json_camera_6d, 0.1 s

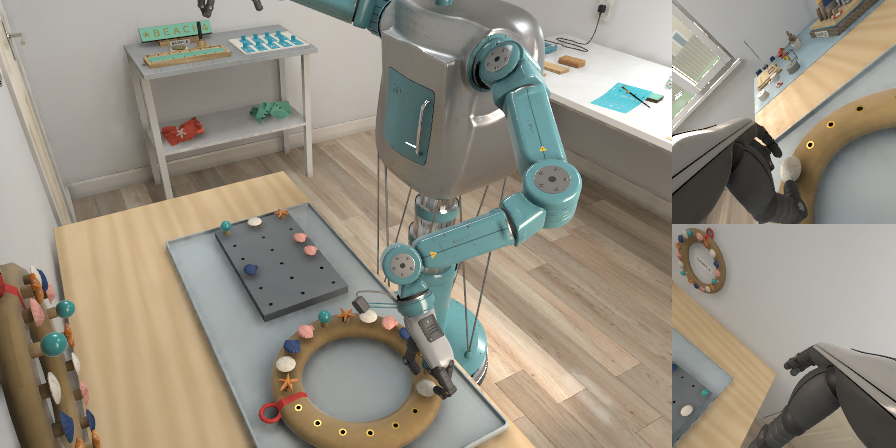R -225 -471 1174, 0 82 58, -89 25 -37, 96, tips 15 -12 123, 21 106 124, 4 106 125. L 159 280 941, 1 83 56, -57 -45 68, 23, tips 17 -20 106, 17 -73 107, 7 -43 70. Base. Camera 820, 0 -82 -57
{"right": {"position": [-0.225, -0.471, 1.174], "rotation": [0.447, 0.516, -0.731, -0.895, 0.255, -0.367], "gripper": 0.096, "thumb": [0.015, -0.012, 0.123], "index": [0.021, 0.106, 0.124], "middle": [0.004, 0.106, 0.125]}, "left": {"position": [0.159, 0.280, 0.941], "rotation": [-0.819, 0.325, -0.472, -0.573, -0.453, 0.683], "gripper": 0.023, "thumb": [0.017, -0.020, 0.106], "index": [0.017, -0.073, 0.107], "middle": [0.007, -0.043, 0.070]}, "base": [0.000, 0.000, 0.000]}

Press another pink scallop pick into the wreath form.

{"right": {"position": [-0.225, -0.471, 1.174], "rotation": [0.446, 0.516, -0.731, -0.895, 0.255, -0.366], "gripper": 0.096, "thumb": [0.015, -0.012, 0.123], "index": [0.021, 0.106, 0.124], "middle": [0.004, 0.106, 0.125]}, "left": {"position": [0.152, 0.262, 0.945], "rotation": [-0.869, 0.282, -0.408, -0.495, -0.482, 0.723], "gripper": 0.024, "thumb": [0.017, -0.020, 0.106], "index": [0.016, -0.075, 0.108], "middle": [0.007, -0.043, 0.073]}, "base": [0.000, 0.000, 0.000]}
